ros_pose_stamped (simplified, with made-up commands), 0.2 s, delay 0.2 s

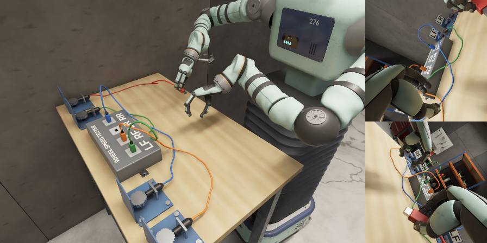R 425 -225 108, 39 4 -92, 70 64 32, 13, tips 12 24 104, 18 49 105, 4 51 105. L 456 -46 102, 37 12 -92, -88 35 -31, 30, tips 12 -18 104, 18 -61 105, 3 -61 106. Base. Camera 765 490 546, -34 -71 -61, -89 46 -3
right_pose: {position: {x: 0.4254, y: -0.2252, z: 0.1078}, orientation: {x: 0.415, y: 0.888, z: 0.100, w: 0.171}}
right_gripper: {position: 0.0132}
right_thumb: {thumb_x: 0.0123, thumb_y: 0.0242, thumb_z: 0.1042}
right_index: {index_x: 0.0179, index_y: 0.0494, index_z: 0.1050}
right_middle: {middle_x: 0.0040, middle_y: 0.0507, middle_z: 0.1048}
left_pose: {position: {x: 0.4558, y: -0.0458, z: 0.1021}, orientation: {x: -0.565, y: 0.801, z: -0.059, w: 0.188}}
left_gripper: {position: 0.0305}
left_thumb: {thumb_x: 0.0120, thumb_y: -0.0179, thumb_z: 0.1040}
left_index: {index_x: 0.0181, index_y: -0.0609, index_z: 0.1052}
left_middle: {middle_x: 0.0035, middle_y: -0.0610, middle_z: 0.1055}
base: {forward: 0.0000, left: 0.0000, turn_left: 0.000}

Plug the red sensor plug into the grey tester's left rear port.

right_pose: {position: {x: 0.4848, y: -0.2078, z: 0.1247}, orientation: {x: 0.316, y: 0.902, z: 0.098, w: 0.279}}
right_gripper: {position: 0.0000}
right_thumb: {thumb_x: 0.0153, thumb_y: 0.0432, thumb_z: 0.0982}
right_index: {index_x: 0.0169, index_y: 0.0384, index_z: 0.1000}
right_middle: {middle_x: 0.0040, middle_y: 0.0460, middle_z: 0.1028}
left_gripper: {position: 0.0307}
left_thumb: {thumb_x: 0.0122, thumb_y: -0.0178, thumb_z: 0.1040}
left_index: {index_x: 0.0177, index_y: -0.0610, index_z: 0.1051}
left_middle: {middle_x: 0.0027, middle_y: -0.0611, middle_z: 0.1056}
